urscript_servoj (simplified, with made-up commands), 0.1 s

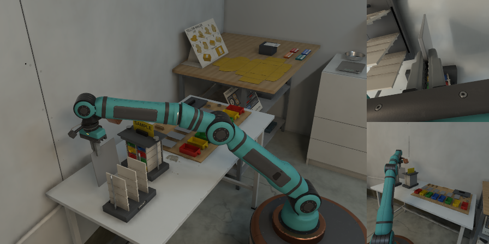R joints -16 41 39 0 103 127, 971 259 220, -5 -2 -100, 93 -36 -4, 5. Base. Camera 350 1400 1045, 18 -86 -48, -98 -20 -2
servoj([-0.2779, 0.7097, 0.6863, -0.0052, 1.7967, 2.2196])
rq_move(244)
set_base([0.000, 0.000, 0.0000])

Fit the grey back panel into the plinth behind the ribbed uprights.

servoj([-0.3380, 0.6210, 0.8419, 0.0024, 1.7368, 2.2730])
rq_move(254)
